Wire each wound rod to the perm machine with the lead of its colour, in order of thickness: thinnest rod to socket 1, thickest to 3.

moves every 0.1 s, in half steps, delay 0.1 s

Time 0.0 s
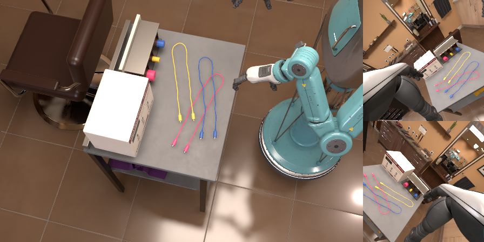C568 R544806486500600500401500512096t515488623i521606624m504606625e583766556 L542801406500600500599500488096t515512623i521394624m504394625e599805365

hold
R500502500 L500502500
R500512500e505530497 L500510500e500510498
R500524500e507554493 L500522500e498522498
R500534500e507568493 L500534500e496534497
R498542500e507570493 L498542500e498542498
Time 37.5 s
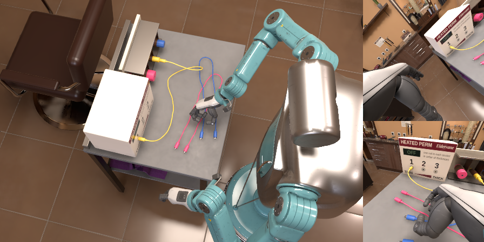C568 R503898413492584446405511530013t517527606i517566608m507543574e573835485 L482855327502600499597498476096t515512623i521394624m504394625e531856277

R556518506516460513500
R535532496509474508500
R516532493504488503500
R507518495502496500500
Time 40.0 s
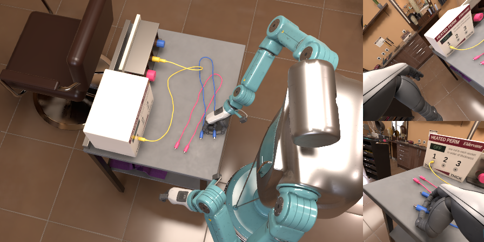C568 R513913406498588453400500505000t518535605i519557607m507544569e576841482 L482854327502600499597498476096t515512623i521394624m504394625e531856277

R480458500495514495500t503525483i506476481m500500497
R463468502488530488500t503521486i505479485m500500497e480496497
R451480503483542483500t502518489i504482488m500500497e478508488
R446488505481548482500t501514492i503485491m500500497e477514482
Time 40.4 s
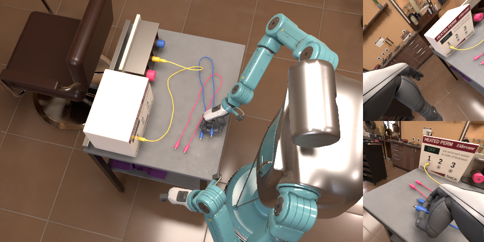C568 R509906406496586450401505516000t518535606i518557608m507544566e575839483 L482854327502600499597498476096t515512623i521394624m504394625e531856277

R446492507481548482500i503485490m500500497
R446492505481548482500t502517489i504482488m500501498
R446492505481548482500t503520487i504480485
R446492505483548483500t503523485i505478483
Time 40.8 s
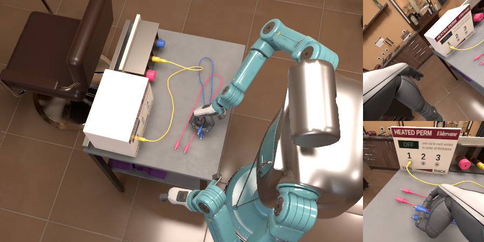C568 R497904407488579440414522546001t518535606i519557608m507544562e570843479 L482854327502600499597498476096t515512623i521394624m504394625e531856277

R446492505483548483500t504525483i506476481
R449492503481548482500t504526481i506475479
R449492503481548482500e464512465
R447492503483548483500
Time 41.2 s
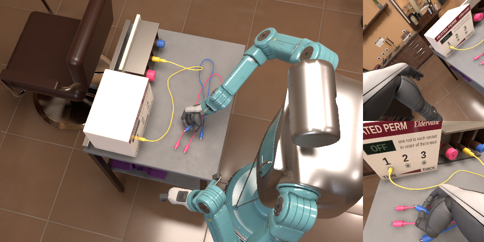C568 R486902408476573436439540568001t518535606i518557608m507545562e564847472 L482855327502600499597498476096t515512623i521394624m504394625e531856277

R447492503483548483500
R449492503481548482500
R447492503481548482500
R447492501481548482500
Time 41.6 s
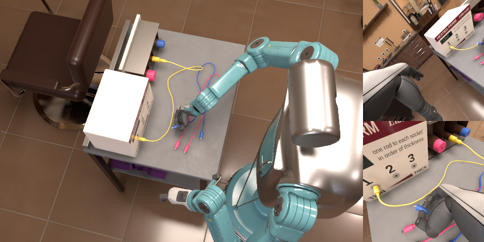C568 R474900408463568437471556578000t519535606i518557608m507545562e556849463 L482855327502600499597498476096t515512623i521394624m504394625e531856277

R445492500483548483500e452494453
R441492502483546483500
R441494502484538485500
R447502501492524490500
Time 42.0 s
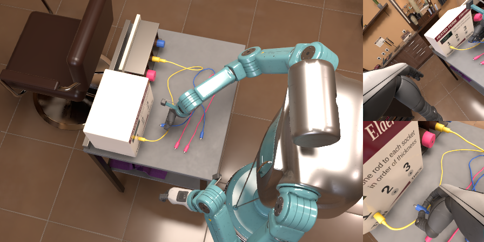C568 R462898409451566443506568573000t519535606i518557608m507545562e547849453 L482854327502600499597498476096t515512623i521394624m504394625e531856277

R461504501497512495500
hold
R496500501t503524483i506476480
Rt502521487i505479484m500501499
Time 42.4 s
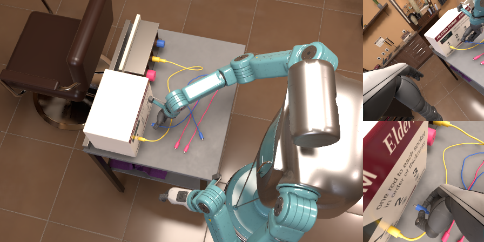C568 R453899409448566445518571568000t519535606i519557608m507545562e540846446 L481855327502600499597498476096t515512623i521394624m504394625e531856277

Rt501517490i504482488m500501498
R498500502t500513492i503485490
R485500503501500504500t501511494i503487492m499500500
R473500505501500506500m500500501
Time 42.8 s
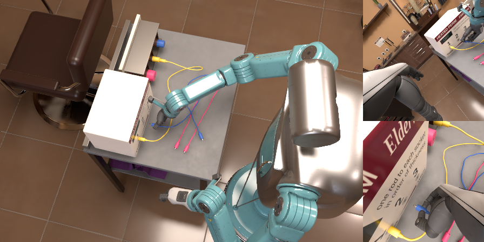C568 R453899409448566446517571568001t518535606i519557608m507546560e540846446 L482855327502600499597498476096t515512623i521394624m504394625e531856277

R473500505501500506500
R481498505
R487498504
R489500504
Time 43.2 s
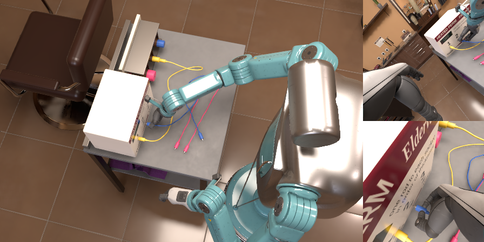C568 R448899410445564446515571569002t518534606i518557608m507546561e538845445 L482855327502600499597498476096t515512623i521394624m504394625e531856277

R489500502
R489498502
R487496502t501513493i503486491m500499501
R484496501t502516491i504484489
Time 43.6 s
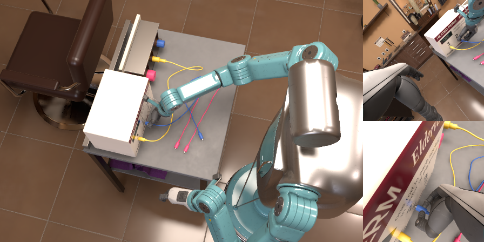C568 R447899411445564446515571569002t518535606i518557608m507546561e537844443 L482854327502600499597498476096t515512623i521394624m504394625e531856277

R481496503t503519489i505481487
R479494502t504521487i505479484
R477492502t504524485i505477482
R477492504t505526482i506475480
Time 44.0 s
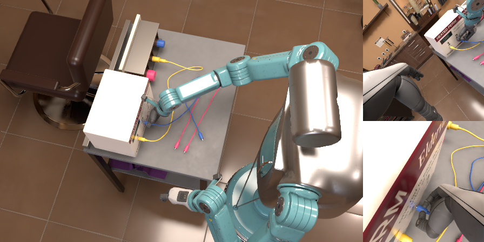C568 R445899411446564446515571569001t517535605i518557608m507545562e536843442 L482854327502600499597498476096t515512623i521394624m504394625e531856277

R482494501
hold
hold
hold
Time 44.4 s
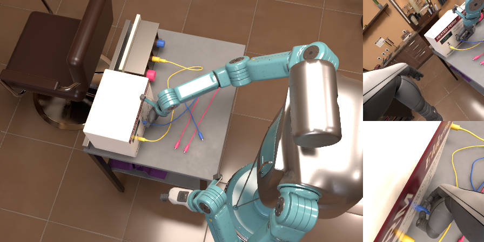C568 R444899411446564446516571569001t516535605i518557608m507545562e535842441 L482854326502600499597498476096t515512623i521394624m504394625e531856277

R493496503t502514492i503485491
R501500504t500499500i500499500
R502500502500498500500i500501500
Rt500498500i500501500
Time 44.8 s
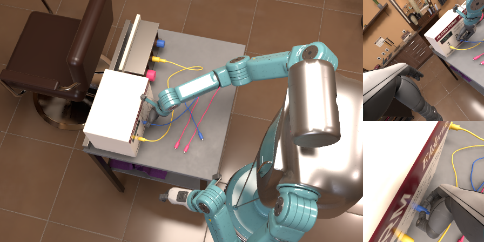C568 R445899411445564446515571569002t517534606i518558608m507545562e535843442 L482854327502600499597498476096t515512623i521394624m504394625e531856277

Rt500498499i500501499
Rt500497499i500502499
Rt500493500i499508499m500499504
Rt500493501m500499506
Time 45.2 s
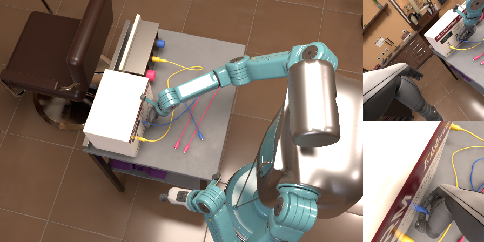C568 R445899412446564446515571569006t516531605i518560608m507545562e535843442 L482855327502600499597498476096t515512623i521394624m504394625e531856277

Rt501497501i499505500
R509492508500498500500m499500506
R523478520502494502500t501502500m499500506e519504542
R534474524505484507500e532508559
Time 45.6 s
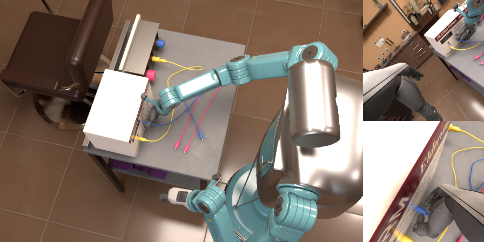C568 R446897413446564446514571569013t517527606i517566607m506543570e536843443 L481855326502600499597498476096t515512623i521394624m504394625e531856277

R540484517510468514500m500500503e540510560
R539496507511456516500m500500502e545510557
R538502501513450519500
R537504498513450519500
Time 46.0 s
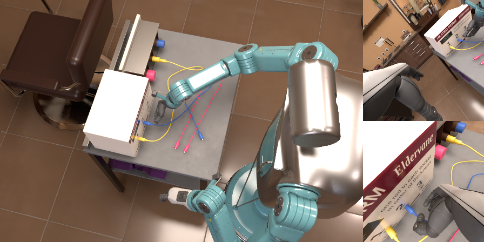C568 R454895416454563438490566575012t518528606i517566608m506543574e544845456 L482855327502600499597498476096t515512623i521394624m504394625e531856277

R537504498513452519500
R535504498513452519500
R535502498513450519500
R535502498513450519500
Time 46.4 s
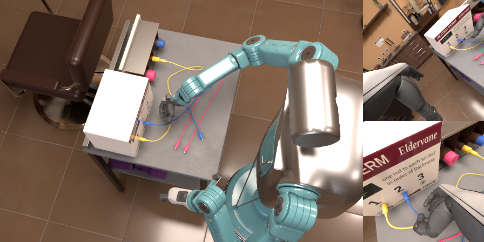C568 R462895415469565430455554571012t518528606i517566608m506543574e552845465 L482854327502600499597498476096t515512623i521394624m504394625e531856277

R535504498513452519500e524482539
R537504498513452517500
R535502498513452517500
R535502498513452519500
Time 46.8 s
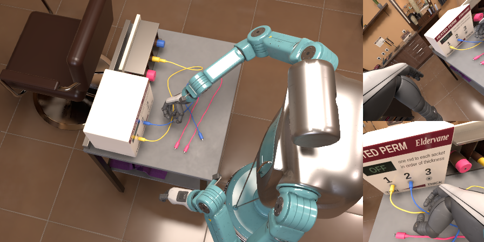C568 R471896414485569429426540554012t518528606i517566608m506543574e557842472 L482855327502600499597498476096t515512623i521394624m504394625e531856277

R535502498513450519500
R535502498513450519500
R535502496513452519500
R536502494513452519500
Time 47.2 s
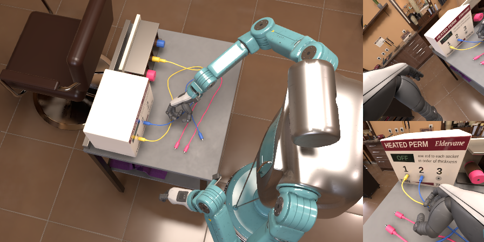C568 R479897414500575433407525527012t518528606i517566608m506543574e560838478 L482855327502600499597498476096t515512623i521394624m504394625e531856277

R536502494513450517500
R535502496513450517500
R538502494513452519500e493468517
R538506493513452519500
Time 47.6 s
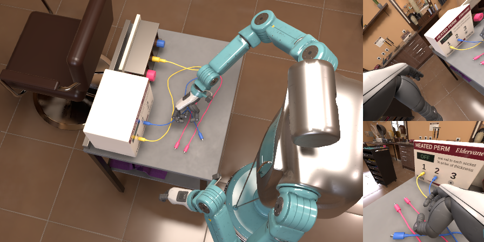C568 R487898413512581443401511494012t518528606i517566608m506543574e560833482 L482855327502600499597498476096t515512623i521394624m504394625e531856277

R538512491513452519500
R534520490512458514500
R526530488508472510500
R514528488505484505500
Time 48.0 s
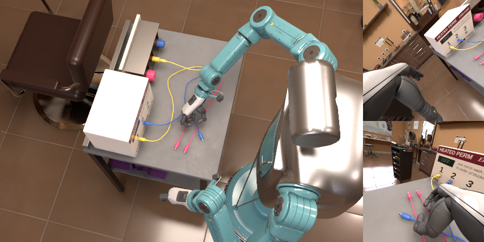C568 R494901412518588455406501465012t518528606i517566608m506543574e559829484 L482855327502600499597498476096t515512623i521394624m504394625e531856277

R507516493502494502500
hold
hold
hold
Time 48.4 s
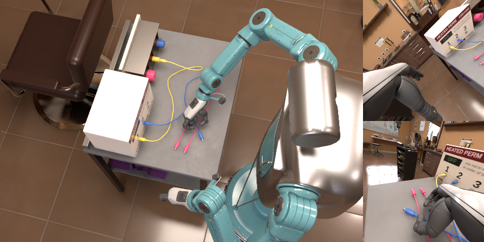C568 R496904411518589457408500461012t518528606i517566608m506543574e559830483 L482855327502600499597498476096t515512623i521394624m504394625e531856277

R503514484500486500500
R508528467500474500500
R509536463498474500500
R509538471498480500500t500502500i500497500
